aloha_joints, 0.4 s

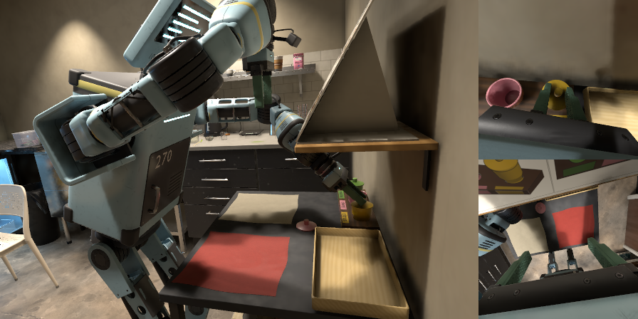R joints 127 19 -69 90 -71 116 -101, 426 -70 397, 0 0 -100, 0 -100 0, 110. L joints 110 17 -114 81 42 -49 84, 674 61 84, 72 -11 -68, -14 -99 1, 28. Torso joints 465. Base. Camera 565 -802 438, -28 93 -24, 96 26 -9
[1.911, 0.295, -1.982, 1.412, 0.742, -0.853, 1.472, 0.25, 2.216, 0.329, -1.205, 1.577, -1.236, 2.016, -1.761, 1.00, 0.465, 0.000, 0.000, 0.000]

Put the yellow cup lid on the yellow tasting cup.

[1.927, 0.322, -1.977, 1.472, 0.737, -0.882, 1.487, 0.30, 2.218, 0.328, -1.205, 1.577, -1.235, 2.016, -1.760, 1.00, 0.465, 0.000, 0.000, 0.000]
